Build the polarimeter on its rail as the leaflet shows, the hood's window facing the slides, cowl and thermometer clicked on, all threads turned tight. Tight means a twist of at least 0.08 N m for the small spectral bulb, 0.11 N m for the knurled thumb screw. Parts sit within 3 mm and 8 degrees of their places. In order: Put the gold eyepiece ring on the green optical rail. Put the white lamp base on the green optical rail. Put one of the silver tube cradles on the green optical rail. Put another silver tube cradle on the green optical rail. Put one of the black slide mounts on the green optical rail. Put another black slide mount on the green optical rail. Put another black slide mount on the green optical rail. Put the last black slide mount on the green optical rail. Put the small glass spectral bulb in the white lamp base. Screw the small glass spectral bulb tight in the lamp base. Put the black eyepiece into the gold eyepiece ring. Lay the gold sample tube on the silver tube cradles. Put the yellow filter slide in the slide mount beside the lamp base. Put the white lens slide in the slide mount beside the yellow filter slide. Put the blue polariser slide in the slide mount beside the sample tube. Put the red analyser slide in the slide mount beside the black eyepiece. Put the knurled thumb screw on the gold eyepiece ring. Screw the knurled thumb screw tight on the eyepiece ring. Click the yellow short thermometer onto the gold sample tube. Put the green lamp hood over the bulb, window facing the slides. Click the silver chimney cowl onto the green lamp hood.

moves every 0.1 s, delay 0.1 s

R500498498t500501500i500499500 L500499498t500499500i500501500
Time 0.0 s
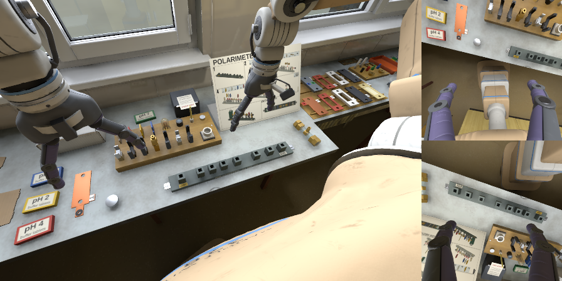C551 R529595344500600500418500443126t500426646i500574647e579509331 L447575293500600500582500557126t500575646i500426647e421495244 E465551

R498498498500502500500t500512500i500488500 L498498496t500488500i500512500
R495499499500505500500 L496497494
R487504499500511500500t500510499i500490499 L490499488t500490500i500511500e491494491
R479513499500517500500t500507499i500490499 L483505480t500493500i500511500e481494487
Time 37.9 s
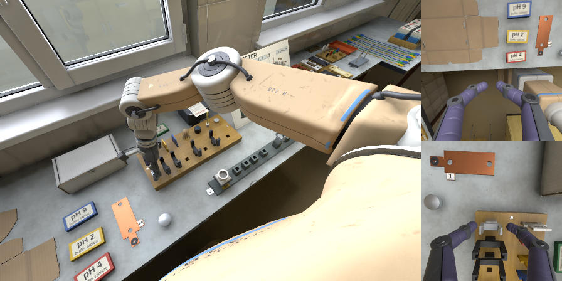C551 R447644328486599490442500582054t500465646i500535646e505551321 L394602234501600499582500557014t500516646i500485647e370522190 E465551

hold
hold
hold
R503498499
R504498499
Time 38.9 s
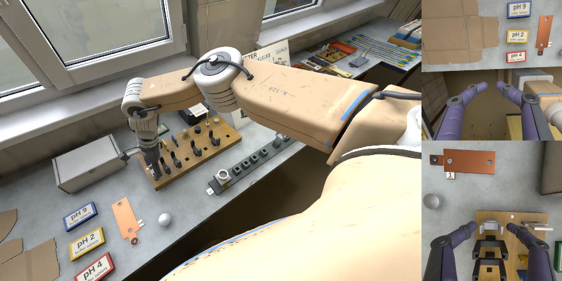C551 R447644328486599490442500582054t500465646i500535646e506551322 L394602234501600499582500557014t500516646i500485647e370522190 E465551

R505501500
Rt500505500i500495500
Rt500505500i500495500
Rt500505500i500495500
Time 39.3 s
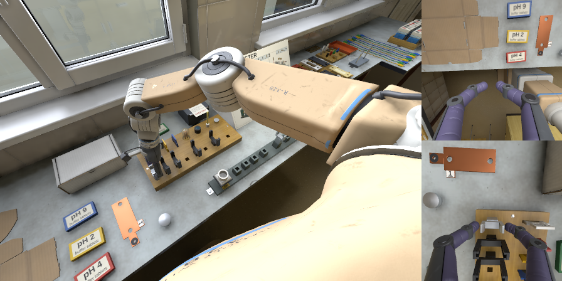C551 R448645328486599490442500582042t500471646i500529646e506552323 L394602234501600499582500557014t500516646i500485647e370522190 E465551

Rt500505500i500496500
Rt500502500i500501500
Rt500507498i500488497
Rt500515495i500476492
Rt500521492i500467487
R502494500t500521492i500469488
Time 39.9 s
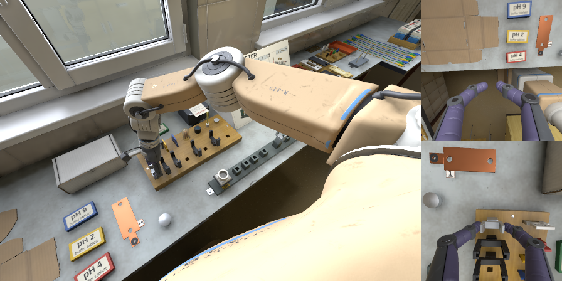C551 R448645328486599490442500582035t500475646i500526646e506552323 L394602234501600499582500557014t500516646i500485647e370522190 E465551

R503487499t500522491i500469487
R503478499
R503470499t500522492
R505461501
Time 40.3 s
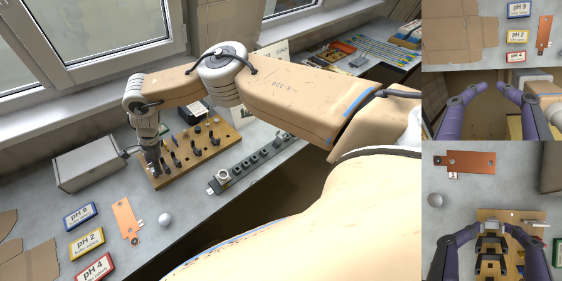C551 R448637328486599490442500582034t500476645i500526646e508547325 L394602234501600499582500557014t500516646i500485647e370522190 E465551

R510454502e510469511
R520452504
R531455506
R541464509
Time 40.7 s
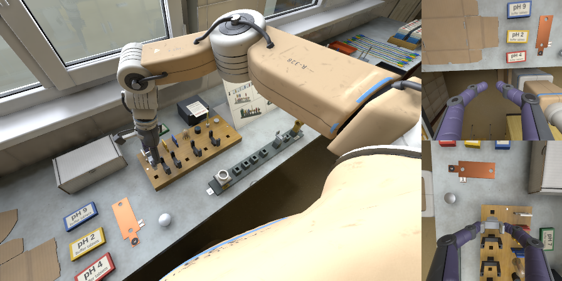C551 R456619330485598491442499582034t500476645i500526646e518535332 L394603234501600499582500557014t500516646i500485647e370522190 E465551

R548474512
R554485513
R556492513e550494515
R555496513e550496511
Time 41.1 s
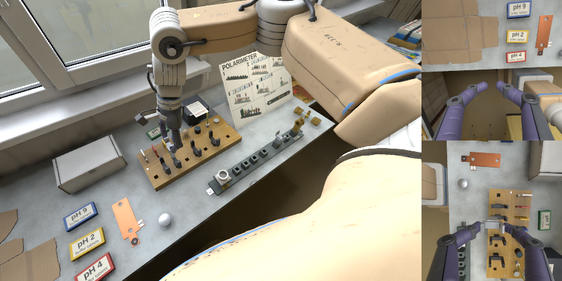C551 R473612334485598491443499582034t500476645i500526646e539531340 L394603234501600499582500557014t500516646i500485647e369522190 E465551

R555498513e550494507
R555500513e547493502
R555501513e547496499
R555504513
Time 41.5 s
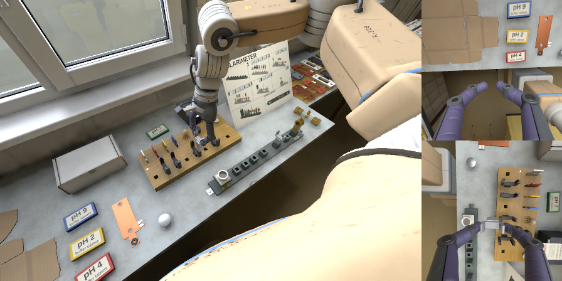C551 R499612341485598490443500582034t500476645i500526646e561528342 L394603234501600499582500557014t500516646i500485647e369522190 E465551

R553506513
R554509513
R554510512
R553510512
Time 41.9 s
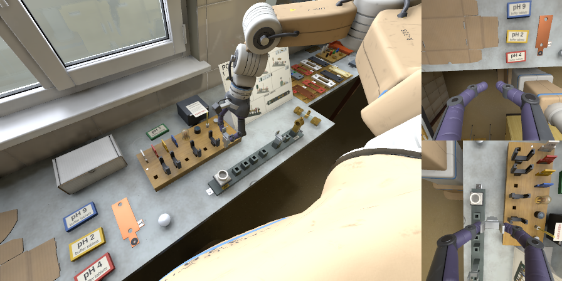C551 R521616346485598490442500582034t500476645i500526646e580532338 L394603234501600499582500557014t500516646i500485647e369522190 E465551

R553511513
R553511513
R551512512
R544516510
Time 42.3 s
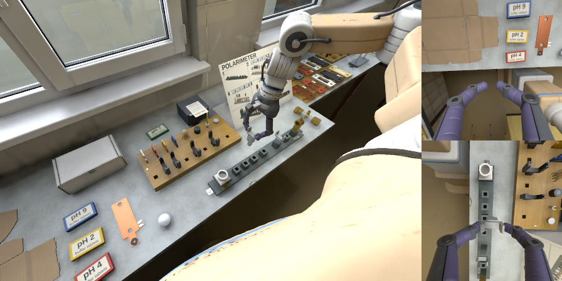C551 R543621352485598490442500582034t500476645i500526646e595537330 L394603234501600499582500557014t500516646i500485647e369522190 E465551

R535521508
R522522505
R510521501
R502515499
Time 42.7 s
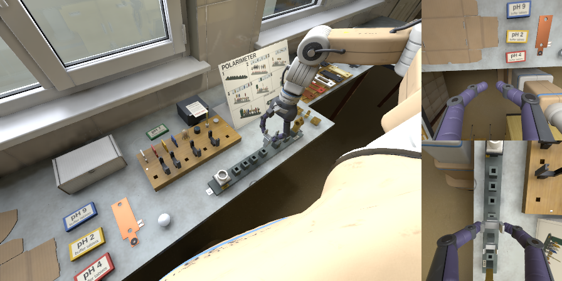C551 R553630355486598489442500582034t500476645i500526646e599540328 L394603234501600499582500557014t500516646i500485647e369522190 E465551

R500510498
R500505499
hold
hold
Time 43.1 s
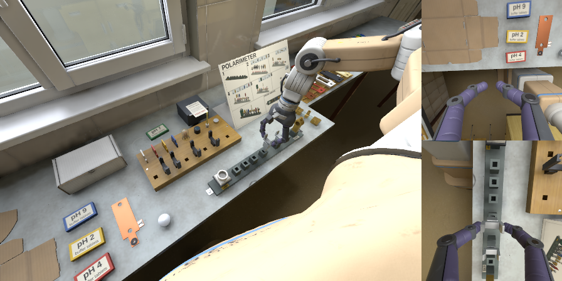C551 R554634355486598490442500582034t500476645i500526646e598541328 L394603234501600499582500557014t500516646i500485647e369522190 E465551

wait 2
R499498498
R498497498
R497497498
R498498499
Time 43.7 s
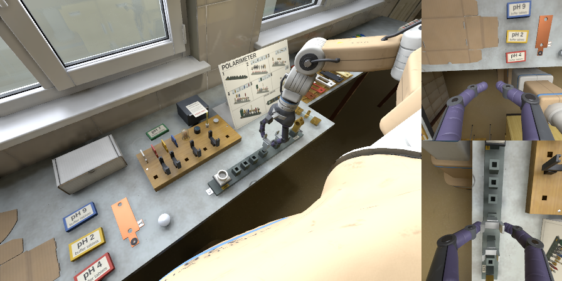C551 R553634355486598490442500582034t500476645i500526646e598541329 L394603234501600499582500557014t500516646i500485647e369522190 E465551

hold
hold
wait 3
R501500499
R503501499501501500500
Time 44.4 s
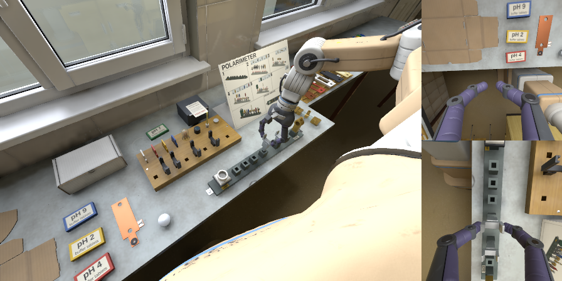C551 R553634355486598490442500582034t500476645i500526646e598541329 L394603234501600499582500557014t500516646i500485647e369522190 E465551

R503503499
R501506498
R500509498
R500511499
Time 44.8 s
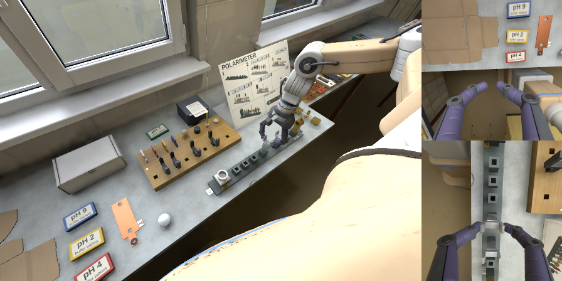C551 R554638355486599491443500582034t500476645i500526646e598542329 L394603234501600499582500557014t500516646i500485647e369522190 E465551

R500512499
R500511499
R500507498
hold
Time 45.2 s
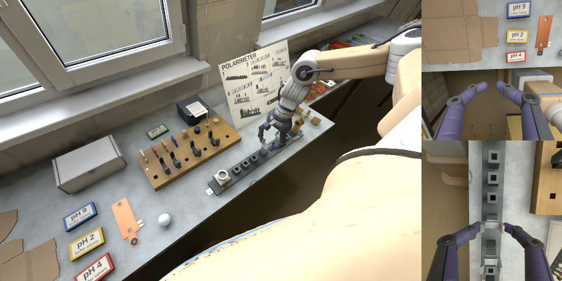C551 R553642355486599491443500582034t500476645i500526646e596543329 L394603234501600499582500557014t500516646i500485647e369522190 E465551

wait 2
Rt500511497i500483495
R500498499t500500501i500499500
Rt500498500i500502500
R500498499t500496500i500504500
R500494498t500489499i500510500
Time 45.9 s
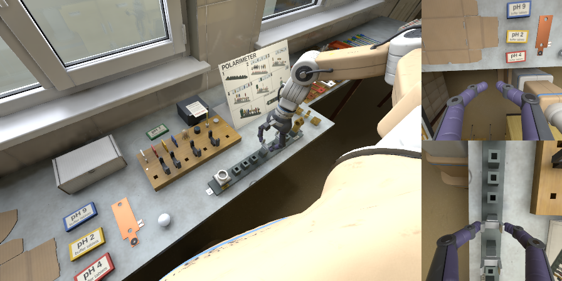C551 R553642355486599491443500582041t500472646i500529646e596543330 L394603234501600499582500557014t500516646i500485647e369522190 E465551

R500487498t500479500i500520500
R497477500t500484500i500515500
R491470501501500499500e498488502
R476471504502500498500
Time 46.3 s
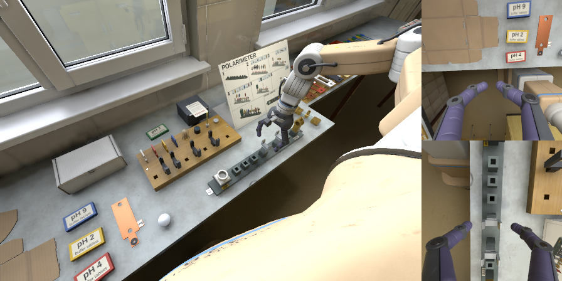C551 R551633355486599492443499582075t500454646i500545646e597541329 L394603234501600499582500557014t500516646i500485647e369523190 E465551

R460475507502500496500
R449483509502500496500
R445490510502500496500
R446497510502499496500
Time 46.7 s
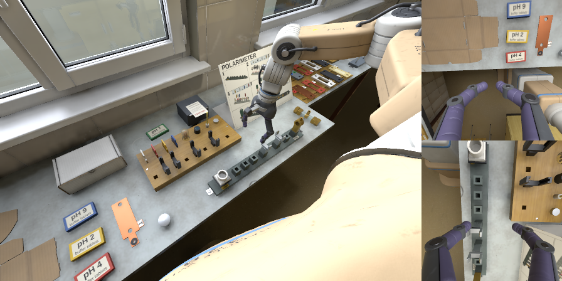C551 R530627360492600495443500582076t500454646i500546646e582537338 L394603234501600499582500557014t500516646i500485647e369522190 E465551

R445500510503499497500
R447505510503500497500e439500512
R450511509503500497500
R457520508503500497500
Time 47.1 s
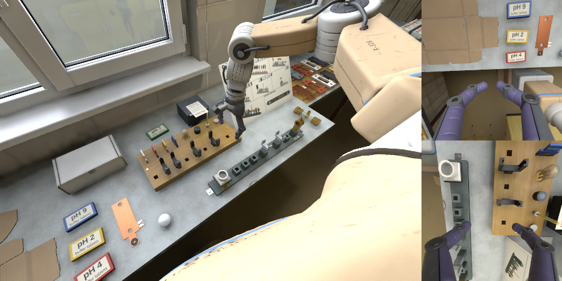C551 R511630364497600497443500582076t500454646i500546646e556537343 L394603234501600499582500557014t500516646i500485647e369522190 E465551

R468526505502500497500
R483527503
R495524501502500500500
R502517500
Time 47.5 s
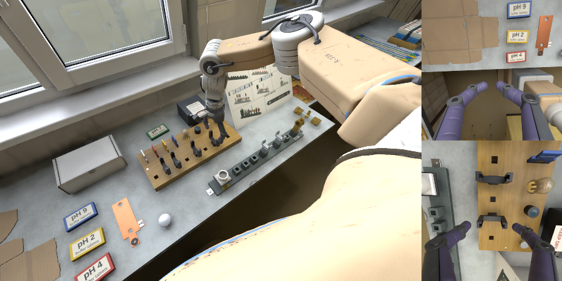C551 R502641366500600499443501582076t500454646i500546646e543545341 L394603234501600499582500557014t500516646i500485647e370522190 E465551

R502511499
R501505499500500500500
hold
hold
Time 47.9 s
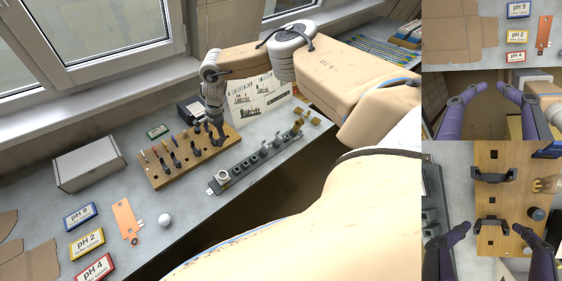C551 R502644366500600500443500582076t500454646i500546646e542547341 L394603234501600499582500557014t500516646i500485647e369522190 E465551

hold
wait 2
R502499499
R503499499
hold
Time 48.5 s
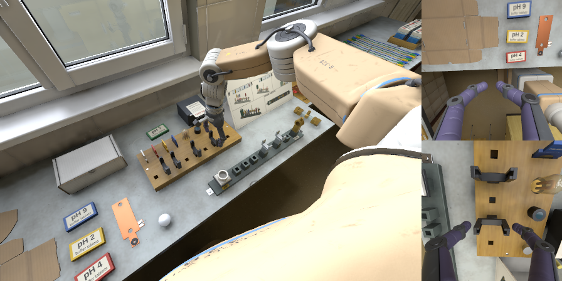C551 R502644366500600500443500582076t500454646i500546646e542547341 L394603234501600499582500557014t500516646i500485647e369522190 E465551

hold
hold
R501500500t500505500i500495500
R502502500
R502501500501499500500t500505500i500495500
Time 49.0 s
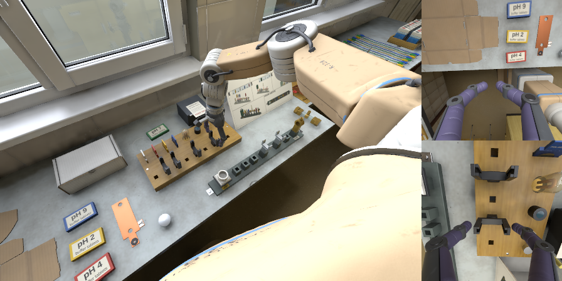C551 R503645366500600500443500582069t500457646i500543646e542547341 L394603234501600499582500557014t500516646i500485647e369522190 E465551

Rt500505500i500495500
Rt500505500i500495500
R501499499t500505500i500495500
Rt500500501i500495500
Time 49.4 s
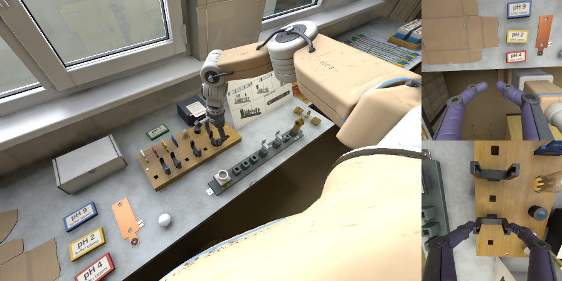C551 R503645367500600500442500582060t500462646i500538646e543547341 L394603234501600499582500557014t500516646i500485647e369522190 E465551

Rt500504499i500493499
Rt500514497i500481496
R501498498t500523494i500470492
R501493498t500523494i500468491
R501486499t500524494i500466490
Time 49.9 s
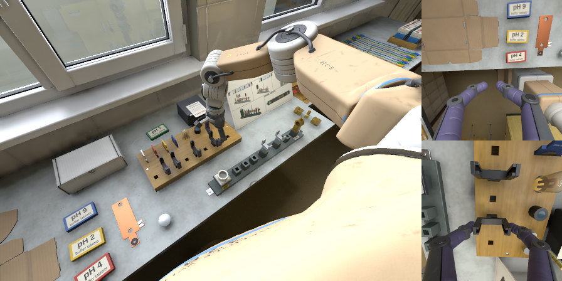C551 R503644366500600501442499582056t500464645i500536646e543547341 L394603234501600499582500557014t500516646i500485647e369522190 E465551

R501477499
R503469499
R511461500e513475501
R520456501e521472502
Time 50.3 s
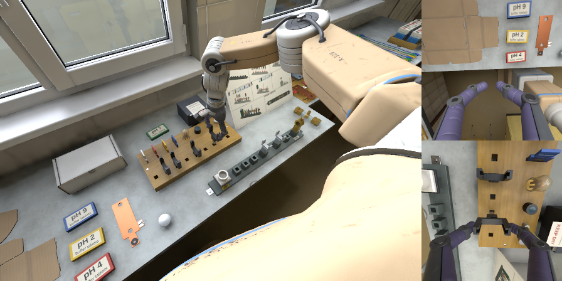C551 R504633366500600501442499581056t500464645i500536646e547540342 L394603234501600499582500557014t500516646i500485647e369522190 E465551

R534459503e530471500
R546469504e538477498
R553476504e543482495
R556480504
